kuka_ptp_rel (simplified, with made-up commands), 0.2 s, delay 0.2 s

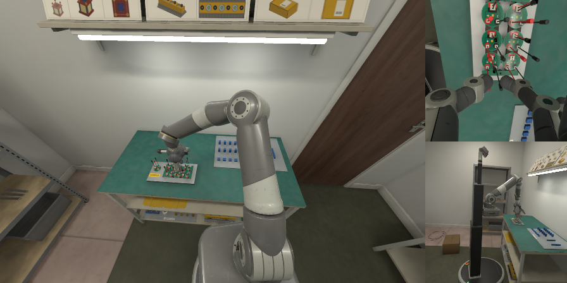R joints 6 46 51 103 -69 60 65, 555 281 169, 11 -2 -99, 97 -20 11, 10, tips 0 -17 175, 30 111 168, 0 16 178, -30 110 169. Torso joints 826. Base. Head -7 46. Camera 21 147 897, 69 -9 -72, -12 -99 0

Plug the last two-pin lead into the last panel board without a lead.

PTP_REL {A1 5.17, A2 -1.79, A3 -0.19, A4 2.59, A5 1.23, A6 -2.12, A7 -3.44}
GRIP(13.1)
SET_index({index_x 0.0, index_y 2.7, index_z -2.1})
SET_ring({ring_x 0.0, ring_y 1.2, ring_z -1.6})
